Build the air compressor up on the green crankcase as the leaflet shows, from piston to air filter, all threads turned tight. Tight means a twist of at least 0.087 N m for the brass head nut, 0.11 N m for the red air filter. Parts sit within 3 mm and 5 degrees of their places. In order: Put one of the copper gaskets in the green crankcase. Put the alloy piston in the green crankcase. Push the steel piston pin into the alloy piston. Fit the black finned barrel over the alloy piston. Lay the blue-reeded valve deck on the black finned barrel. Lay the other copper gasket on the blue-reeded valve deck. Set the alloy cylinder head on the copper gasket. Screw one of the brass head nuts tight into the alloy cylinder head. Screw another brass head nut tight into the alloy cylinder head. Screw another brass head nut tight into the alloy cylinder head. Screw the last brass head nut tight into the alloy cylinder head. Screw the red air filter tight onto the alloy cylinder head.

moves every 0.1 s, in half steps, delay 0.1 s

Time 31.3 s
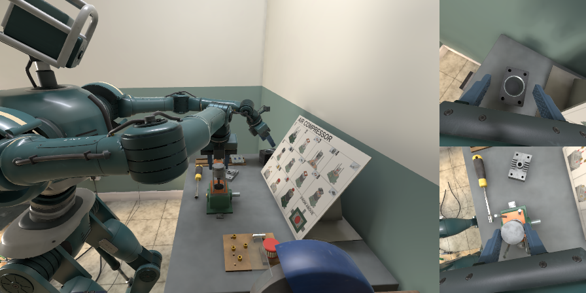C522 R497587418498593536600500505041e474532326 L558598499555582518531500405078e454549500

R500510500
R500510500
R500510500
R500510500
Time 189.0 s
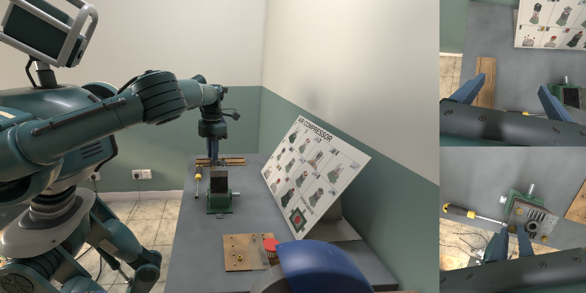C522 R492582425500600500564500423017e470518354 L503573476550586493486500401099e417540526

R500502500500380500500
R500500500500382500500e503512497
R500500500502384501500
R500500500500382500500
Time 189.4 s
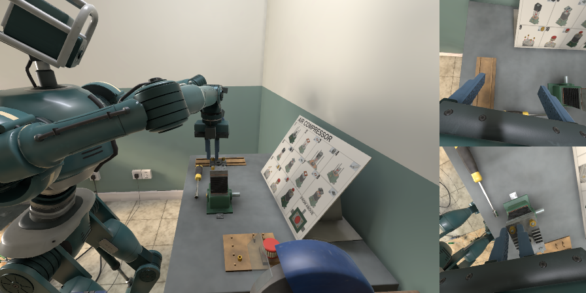C522 R492582425500600500600500500017e472521353 L503573476550586493486500401099e417541526

R500500500500382500500
R499500502500382500500
R500500500500382500500
R500500500500382500500
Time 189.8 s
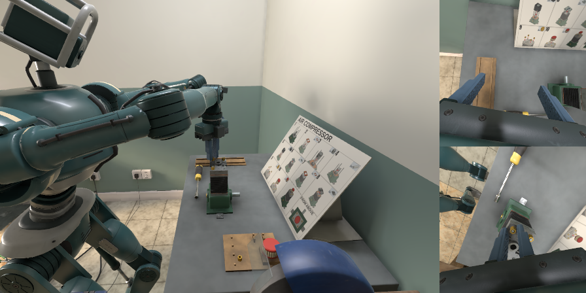C522 R492582426500600500564500576017e473525353 L503573476550586493486500401099e418541526

R500500500500382500500
R500500500500384500500
R500500500502382501500
R500502500500382500500e501504498
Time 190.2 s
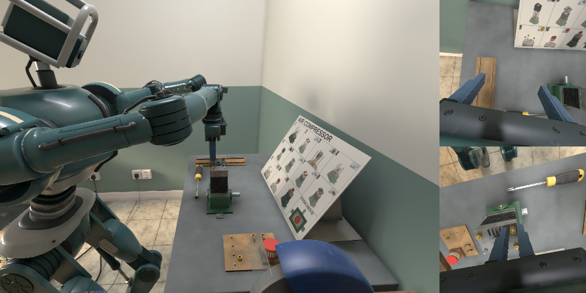C522 R492582426500600500473500596017e473528352 L503573476550586493486500401099e418541526

R500502500500384500483
R498502499500422500500
R500502500500466500500
hold
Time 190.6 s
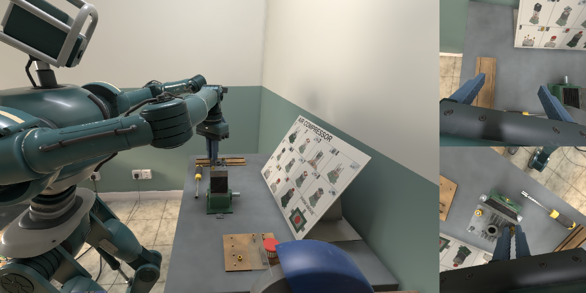C522 R492582426500600500425500566010e474529352 L503573476550586493486500401099e417540526

R500500500500504500500
R500500500500540500500
R500500500500586500500
R500500500500610500500
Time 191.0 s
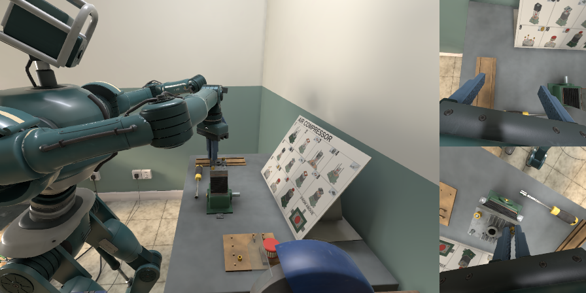C522 R491582426500600500439500579009e473529352 L503573476550586493486500401099e417540526

R500500500500618500500
R500500500500620500500
R501500498499618502500
R501500498499616502500e496482500
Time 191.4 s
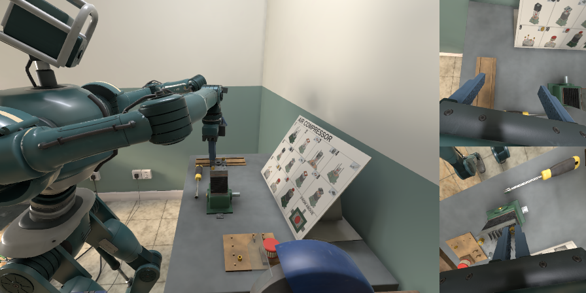C522 R491582426500600500531500595009e473527352 L503573476550586493486500401099e417540526

R501500498498618499500
R501500498498618499500
R501500498500620500500
R501500498500618500500
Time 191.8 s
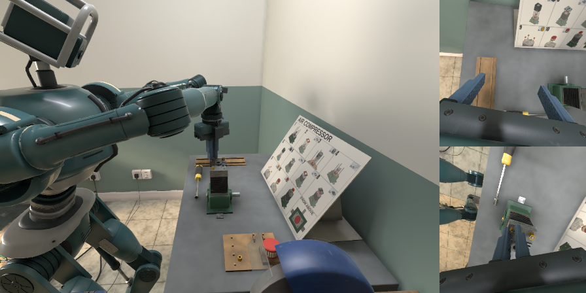C522 R492582426500600500593500537009e472523353 L503573476550586493486500401099e417541526

R501500498499618502500
R501500498497616501500
R501500498497618501500
R501500498498620499500
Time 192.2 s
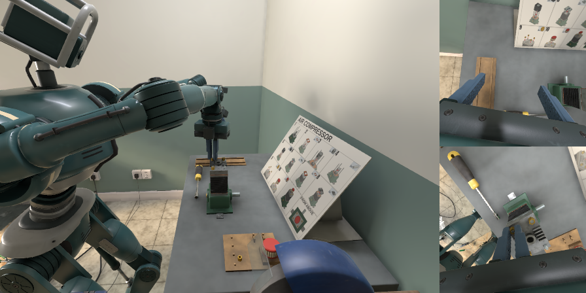C522 R492582426500600500588500453009e471521353 L503573476550586493486500401099e418541526

R499500497500620500500e492476503
R499500497500618500500
R499500497497618501500
R499500497497618501500
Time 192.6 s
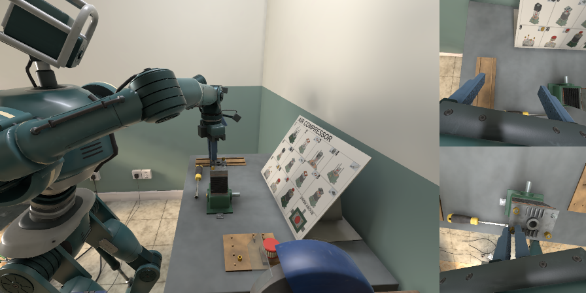C522 R492582426500600501531501405009e470517354 L503573476550586493486500401099e418541526

R499500497499618502500
R499500497499618502500
R499500497497616501500
R500500500498580499500
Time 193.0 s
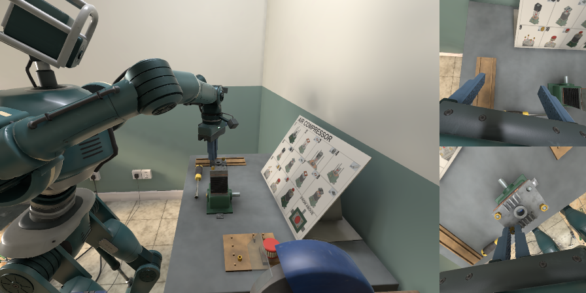C522 R492582426500600501448501415009e468513355 L503573476550586493486500401099e418541526

R500500500498534499500
hold
hold
R500500500500500500510
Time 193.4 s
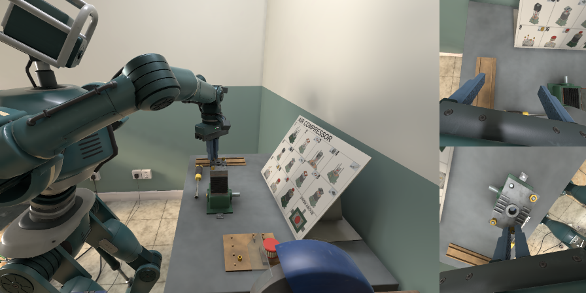C522 R492582426500600500428500430009e467511356 L503573476550586493486500401099e418541526

R500500500500500500509
hold
hold
R500498500
R499484497500498500500
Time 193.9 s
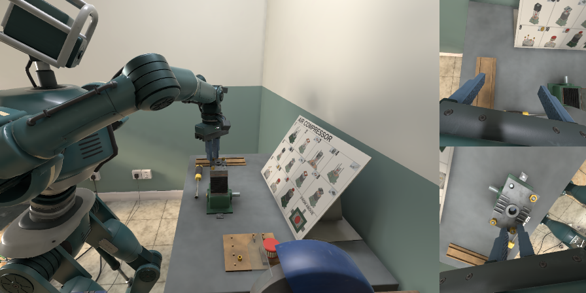C522 R492582426500600500428500430018e467511356 L503573476550586493486500401099e418541526

R500468494500496500504
R507468477500480500500
R513478456500460500500
R519490430500438500500
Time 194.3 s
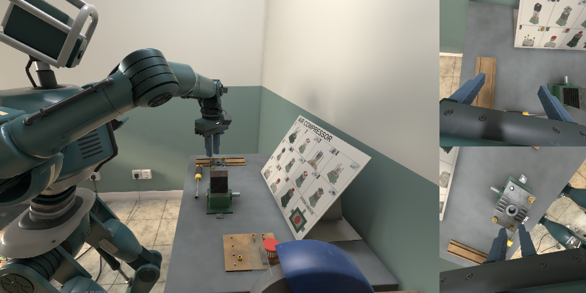C522 R493577422500600500436500423022e467509351 L503573476550586493486500401099e417541526

R523494408500420500500e510500414
R526500401500410500500e508508409
R527506399500406500500e504516407
R526516401499406502500
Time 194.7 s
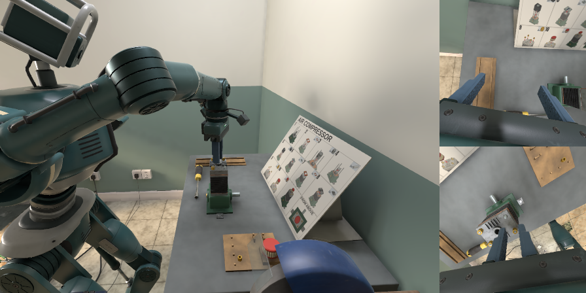C522 R497576406501600500481500402022e469509336 L503573476550586493486500401099e417540526

R525524404499406502500
R523534410500406500500
R522546412500406500500
R521556414500404500500
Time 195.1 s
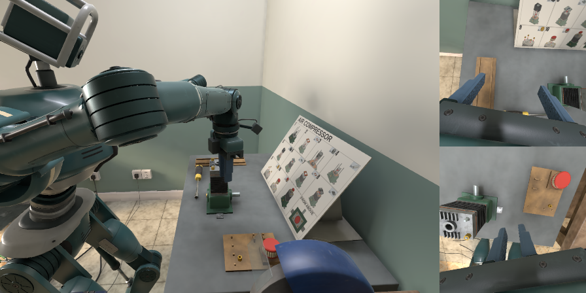C522 R503582383500600500556500417022e469518314 L503573476550586493486500401099e417540526

R522562416500404500500e487540439
R522564416500406500500e485538445
R522566418500406500500e484540448
R518566427501416498500
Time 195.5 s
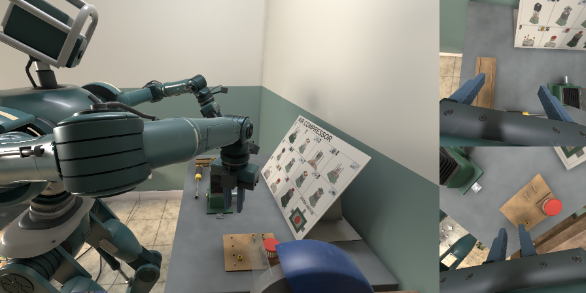C522 R508595365500600500596501473022e466527302 L503573476550586493486500401099e417541526

R515568439501430498500
R508558462500456500500
R505544483500480500500
R502524494498494499500
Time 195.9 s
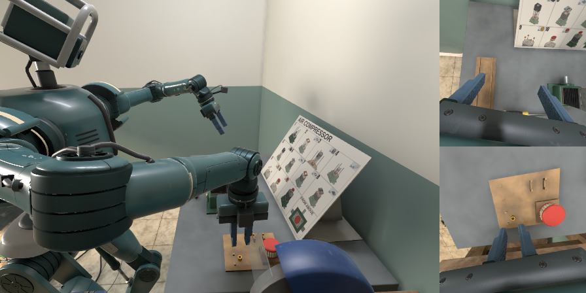C522 R511608354500600500599500516022e464535298 L503573476550586493486500401099e417541526

R500510500
R499502502500500500500
hold
hold
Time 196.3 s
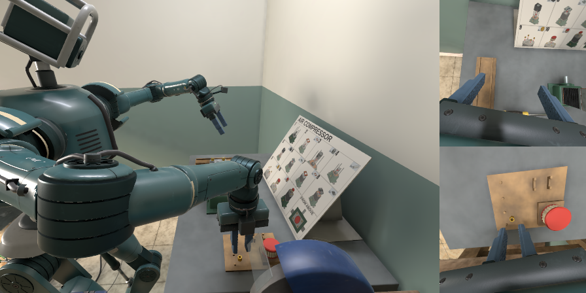C522 R511611354500600500599500517022e465535298 L503573476550586493486500401099e418541526

R500512506
R499526514500498500500
R497534514
R499532508
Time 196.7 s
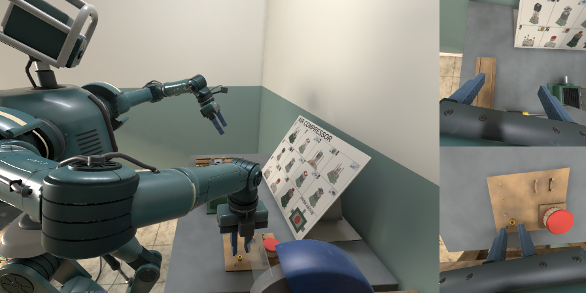C522 R511613355500600500598500518022e465536299 L503573476550586493486500401099e418541526

R499528504
R499524502
R500516500
hold
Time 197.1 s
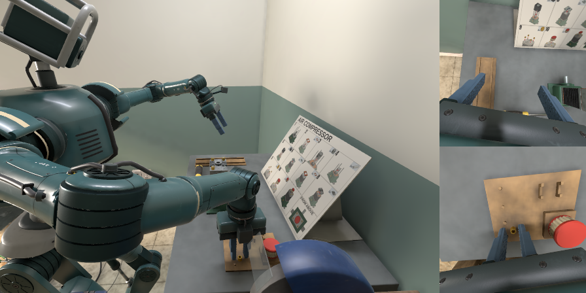C522 R511619356500600500598500518022e466539300 L503573476550586493486500401099e418541526

hold
R500500500500500500485
hold
hold
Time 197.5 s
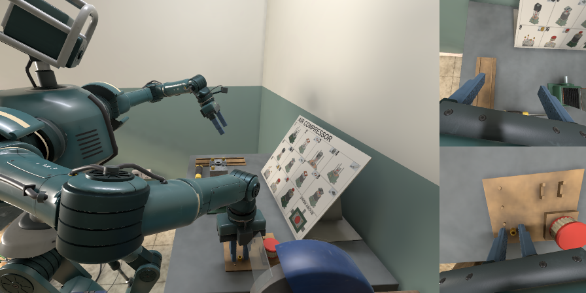C522 R511620356500600500598500518019e466540301 L503573476550586493486500401099e418541526

hold
hold
hold
R499480502
R500460506500494500500
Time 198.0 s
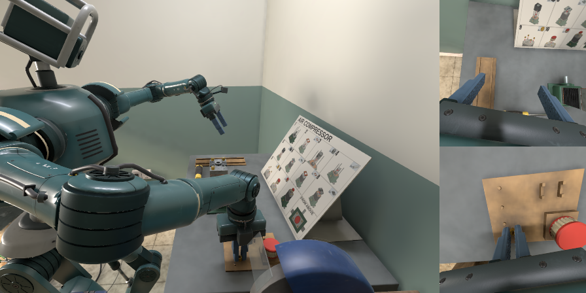C522 R511620356500600500598500518009e466539300 L503573476550586493486500401099e418541526

R497444523500474500500
R496440543500450500500e507466520
R491438565500428500500
R491438578500414500500
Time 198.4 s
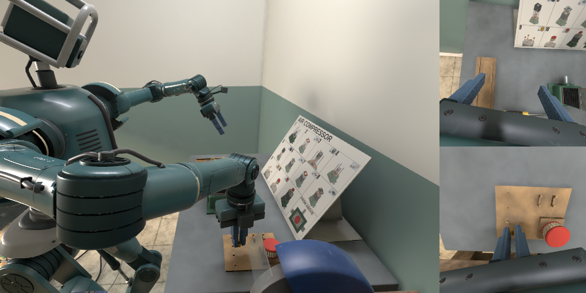C522 R510608362500600500591500543009e468533304 L503573476550586493486500401099e418541526

R489438582500408500500
R488438584500408500500
R488438584502406501500
R489440582502408501500
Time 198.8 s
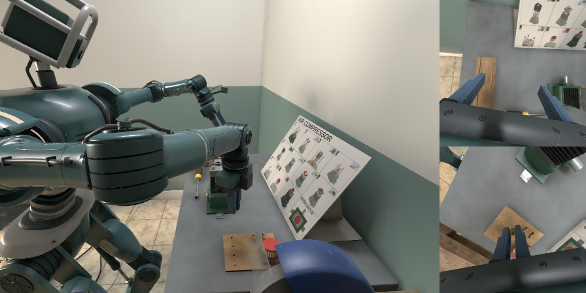C522 R507596378500600500551500586009e471530313 L503573476550586493486500401099e418541526

R490438584500406500500e510474566
R491440582500408500500
R489440582500410500500
R490446575500416500500
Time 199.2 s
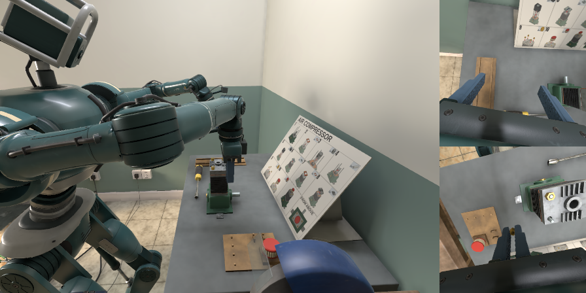C522 R505582398500600500477500597009e474524331 L503573476550586493486500401099e418540526

R492464559502432501500
R493484545502448501500
R497506525501470498500
R500518511501486498500
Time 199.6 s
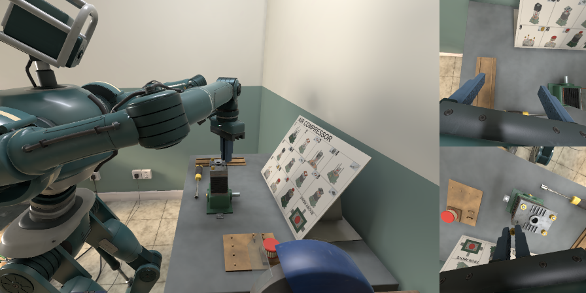C522 R503575410499600500436500577009e474524340 L503573476550586493486500401099e418540526

R499516502
hold
hold
hold
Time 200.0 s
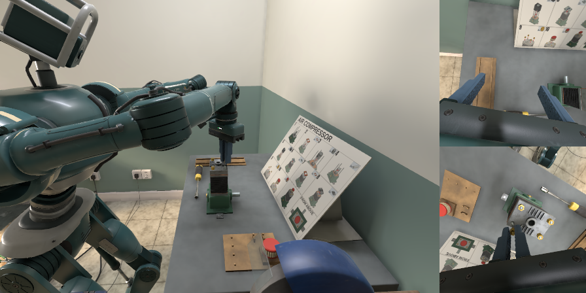C522 R503578410500600500433500574009e474525340 L503573476550586493486500401099e418540526

R500502500
R497504497
R494508493
R494508493
R495510496
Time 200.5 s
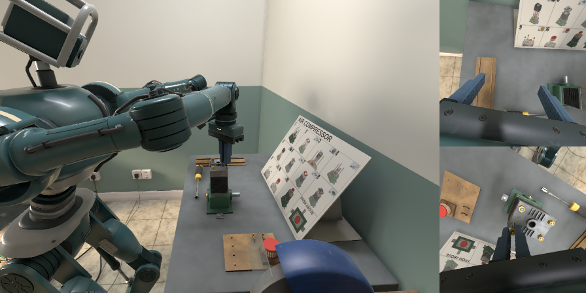C522 R502579409500600500433500575009e474526339 L503573476550586493486500401099e417540526

R498510499
R500510500
R499510502
R499512502
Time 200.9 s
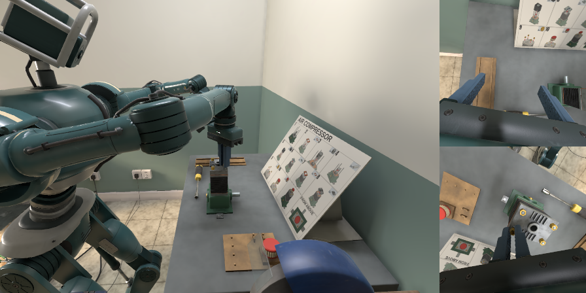C522 R502581409500600500433500575009e474527339 L503573476550586493486500401099e417540526

R500510500
R500500500
hold
hold
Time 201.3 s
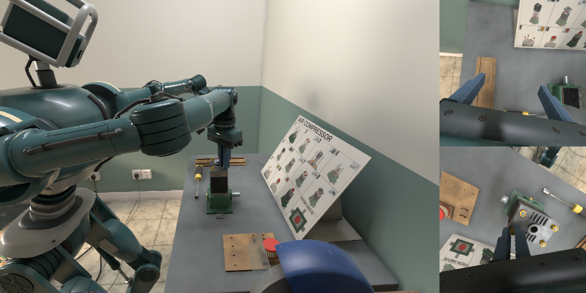C522 R502582409500600500433500575009e474527339 L503573476550586493486500401099e417540526

hold
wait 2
R500500500500548500500
R499500502500596500500
R499500502499616502500
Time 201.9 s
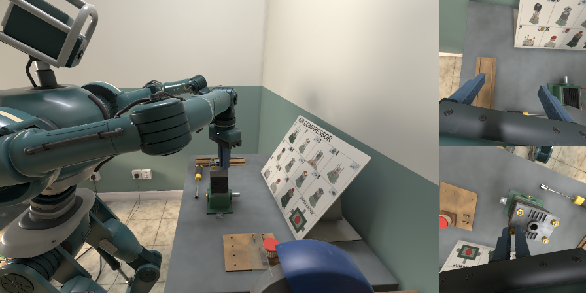C522 R501582409500600500453500588009e474527339 L503573476550586493486500401099e417540526

R499500502499618502500
R499500502498620499500
R501500503498618499500e494480504
R501500503500616500500
